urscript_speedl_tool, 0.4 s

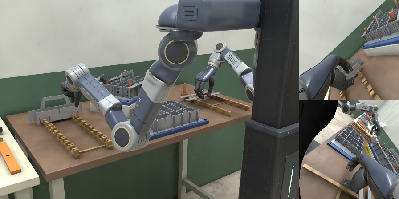R 269 429 1450, 0 100 0, -83 0 -56, 32, tips 15 23 125, 23 70 125, 6 70 125, -10 40 67, -22 39 60. L -304 395 1234, -16 93 33, 34 36 -87, 19, tips 15 -30 124, 24 -64 125, 7 -64 125, -9 -40 66, -21 -39 60. Base. Camera 505, 0 30 95, 100 0 0

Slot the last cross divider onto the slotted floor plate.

speedl(in_tool([0.000, 0.000, 0.000, 0.00, 0.00, 0.00]), a=5) # right
rq_move(169) # right
set_thumb([0.000, 0.000, 0.000]) # right
set_index([0.000, 0.000, 0.000]) # right
set_middle([0.000, 0.000, 0.000]) # right
set_ring([0.000, 0.000, 0.000]) # right
set_little([0.000, 0.000, 0.000]) # right
speedl(in_tool([-0.122, -0.071, 0.068, 0.08, -0.12, -0.45]), a=5) # left
rq_move(205) # left
set_thumb([0.000, 0.000, 0.000]) # left
set_index([0.000, 0.000, 0.000]) # left
set_middle([0.000, 0.000, 0.000]) # left
set_ring([0.000, 0.000, 0.000]) # left
set_little([0.000, 0.000, 0.000]) # left
set_base([0.000, 0.000, 0.000])
